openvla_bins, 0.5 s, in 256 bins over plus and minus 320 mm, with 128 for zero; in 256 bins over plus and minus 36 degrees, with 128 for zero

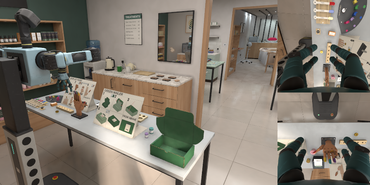R -584 -24 1508, 1 95 31, -81 -17 57, 100, tips 19 -58 131, 19 58 131, -19 58 131, -19 -58 131. L -913 -159 1818, 1 95 30, 55 -26 79, 32, tips 19 24 131, 19 -24 131, -19 -24 131, -19 24 131. Base. Camera 1515, -1 -95 -30

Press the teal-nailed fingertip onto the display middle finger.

done
